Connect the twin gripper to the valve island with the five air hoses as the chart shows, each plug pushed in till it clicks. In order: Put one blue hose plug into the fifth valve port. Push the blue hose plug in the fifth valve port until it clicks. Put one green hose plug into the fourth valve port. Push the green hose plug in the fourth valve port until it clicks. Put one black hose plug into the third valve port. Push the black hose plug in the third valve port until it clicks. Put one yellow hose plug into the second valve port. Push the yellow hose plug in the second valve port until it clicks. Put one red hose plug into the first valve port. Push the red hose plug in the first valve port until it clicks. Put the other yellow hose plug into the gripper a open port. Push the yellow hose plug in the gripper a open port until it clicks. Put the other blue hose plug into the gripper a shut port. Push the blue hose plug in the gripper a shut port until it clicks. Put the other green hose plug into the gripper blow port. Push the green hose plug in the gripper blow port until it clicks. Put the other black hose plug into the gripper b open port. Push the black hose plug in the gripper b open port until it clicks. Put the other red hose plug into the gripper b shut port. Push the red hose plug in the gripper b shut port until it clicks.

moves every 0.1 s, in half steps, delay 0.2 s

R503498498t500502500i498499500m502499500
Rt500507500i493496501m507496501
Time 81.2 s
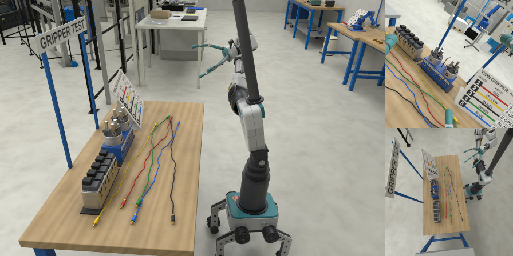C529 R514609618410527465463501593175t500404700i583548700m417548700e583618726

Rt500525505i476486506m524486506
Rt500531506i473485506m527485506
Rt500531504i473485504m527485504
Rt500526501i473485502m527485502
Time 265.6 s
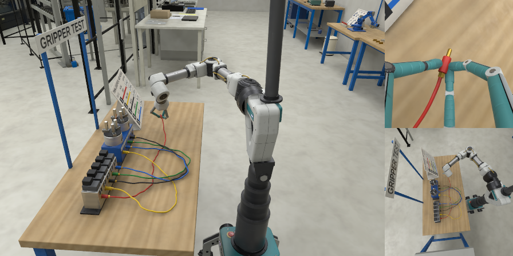C529 R457702651492581559597493523005t500482697i504502700m497503699e535625659

R481498443498452501500
R481498443498452501500
R481498443499452503500
R481498443501452502500
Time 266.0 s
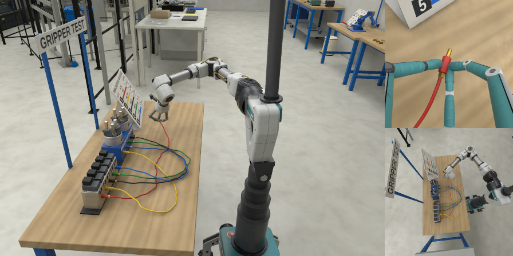C529 R453702642477580555589493546005t500482697i504502700m497503699e535625659

R481498443501452502500
R480498444500452500500
R480498444498450501500t500530488i457475471m540475473
R480498444498450501500t500528490i459477474m538477475e518494505
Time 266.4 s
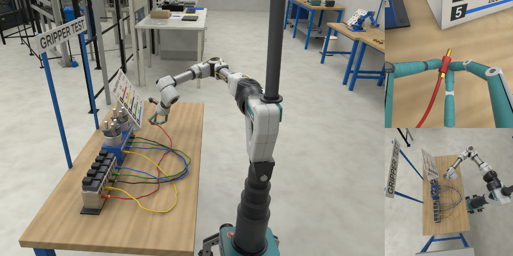C529 R448702632462580547572494569005t500482697i504502700m497503699e537625660

R482498447499452503500e519494504
R481498457499454503500e526498507
R481502467501456502500e530506509
R465514476500462500500
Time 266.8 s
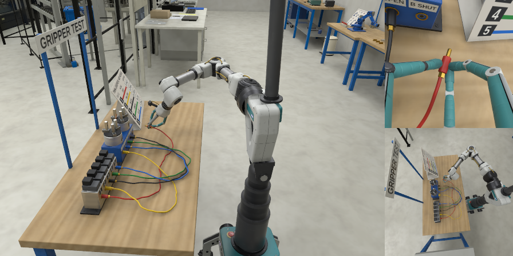C529 R444702622450580534550494587005t500481697i504502700m498503699e540624661

R449526481500470500500
R443530487498478501500
R455526494498484501500
R476514499
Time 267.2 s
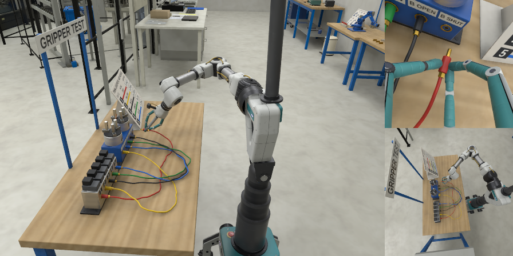C529 R437704617444580522529494596005t500481697i504502700m497503699e540625661

hold
hold
hold
hold
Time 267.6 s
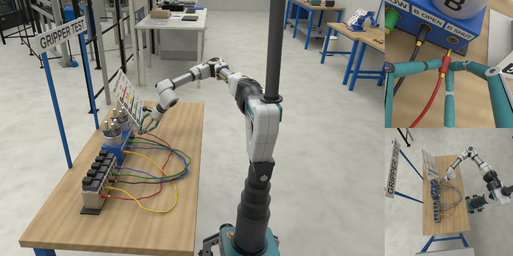C529 R431708616442580518522495597005t500481697i504502700m497503699e538626660

R492496498502496499500
R484496498502492499500
R478496500501492497500
R481496501
R484496501
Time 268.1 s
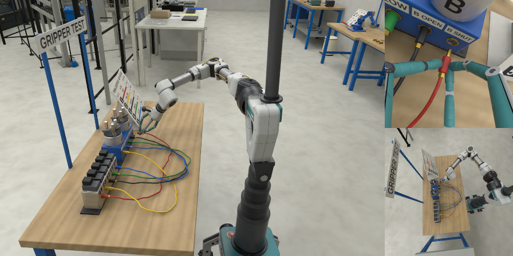C529 R430708616442580517520494598005t500481697i504502700m497503699e537626660

R486496500500498500500
R486496500
R484496498
R484496498
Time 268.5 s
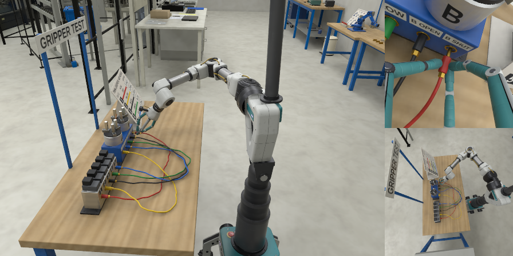C529 R427708617443580515518494598005t500481697i504502700m497503699e535625659

R484496498t500530488i457475471m541475473
R486496500t500535486i453473467m545473468
R492498498t500539483i449470461m550470463
Rt500540482i447469459m552469460
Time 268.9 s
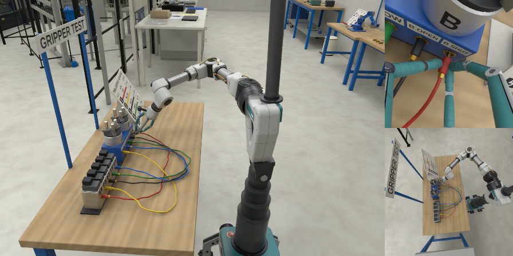C529 R424708617443581515517494598005t500481697i503502700m497503699e534625659

hold
hold
Rt500488500i505502500m496502500
Rt500483500
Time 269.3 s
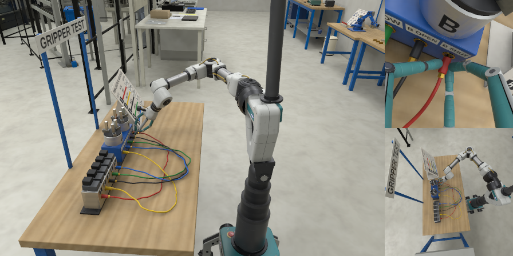C529 R424708617443581515517494598004t500482697i503502699m497503699e533625658

Rt500483500
Rt500492501
Rt500505501m498499501
Rt500509501m499499501
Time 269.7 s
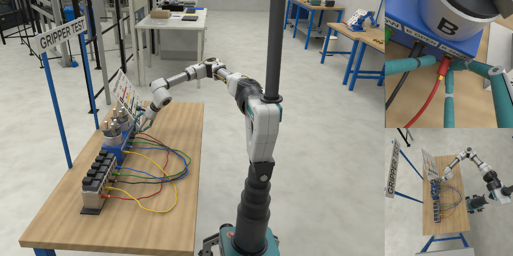C529 R423708617443580515517494598020t500466697i507504699m493505699e533625658

hold
Rt500503500
hold
Rt500501500
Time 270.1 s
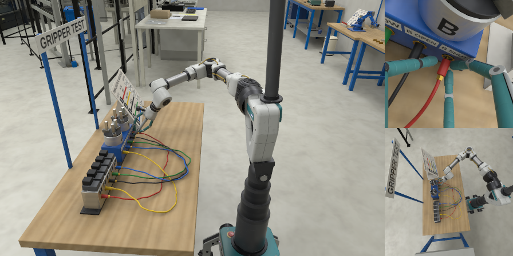C529 R423708617442580515517494598017t500473698i508504700m492505700e533625658

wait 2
R511498498501500504500t500501502i499500500m501500500
R519500497504500509500
R531500496504500514500t500502501
R536500496504500517500t500505500
R533500495503500519500t500505500
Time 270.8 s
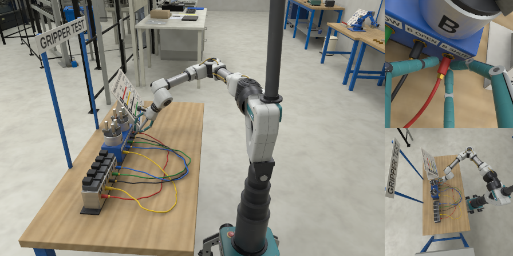C529 R424708617441579515518494598015t500475699i507504699m493505700e534626659

R527500494505500518500t500505500
R522502493504498517500t500502499i497498499m504497498
R517502493504498517500t500507498i491495497m509494496
R513502494503498515500t500511496i486492493m514491493
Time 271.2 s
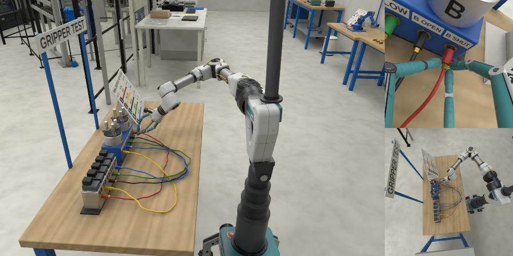C529 R428708617433572517518493598011t500480700i507504699m493505700e540627661

R510502493503500512500t500499501i502502501m498502501
R508502494503500508500
Rt500502500i495499499m505498499
Rt500509497i487493494m513493494
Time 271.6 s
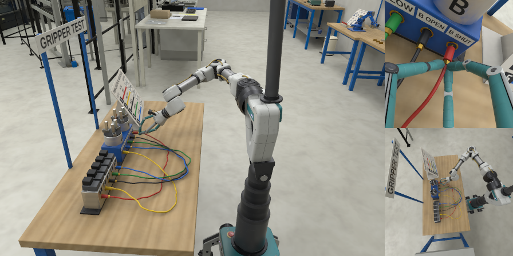C529 R430709616427566518518493598003t500485698i504501698m496502698e542628661

R500496500t500513496i482490492m518490492
R493496500t500502501i503503501m496503501
R486494500t500501500i496499499m504499499
R478492500t500507498i489494496m511494496
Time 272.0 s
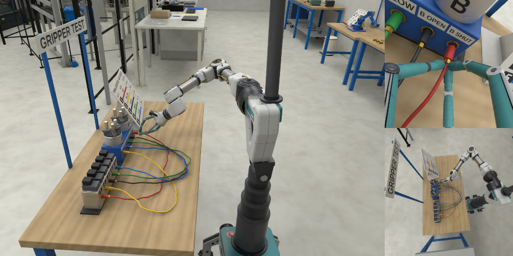C529 R430709616426564518518493598001t500486698i504501698m497501698e543628661

R473494499t500511496i482490492m519489492
R469492501t500511496
R464492500499500503500
R458490502
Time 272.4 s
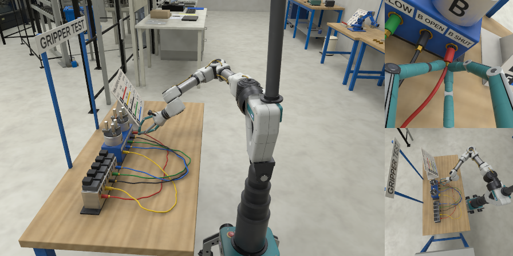C529 R429709616426565519518493598001t500487698i503502698m496502699e541628661

R461492502
R460490505
R463492503
R471494503
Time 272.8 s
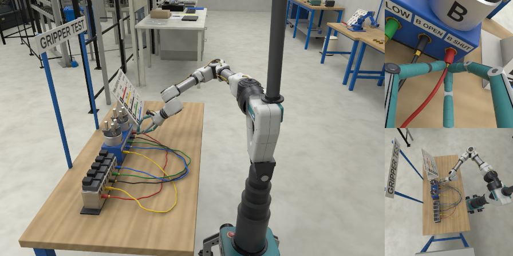C529 R427708616427565518518493598001t500488697i502503697m495502699e539628660

R481494503
R491496501
R503498501
R511500498
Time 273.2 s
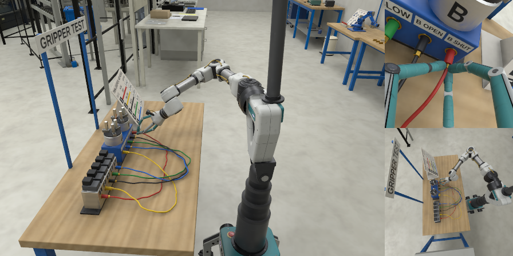C529 R427708616426565518518493598001t500488697i502503696m495502699e539628660

R515500497i485490494
R515500497
hold
Rt500509497i487491494m516492492
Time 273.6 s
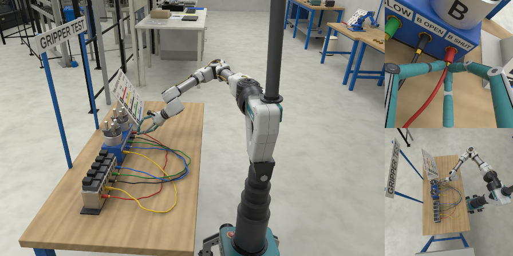C529 R428709616425564518518493598001t500488698i502502697m495501700e541628661

Rt500510497i485490494m518491491
hold
hold
Rt500493501i505502502m497504500
hold
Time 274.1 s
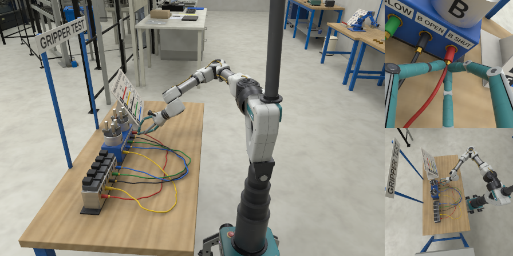C529 R428709616425564518518493598001t500487698i502502698m495500700e541628661

Rt500493501
Rt500493501
Rt500493501
Rt500494501
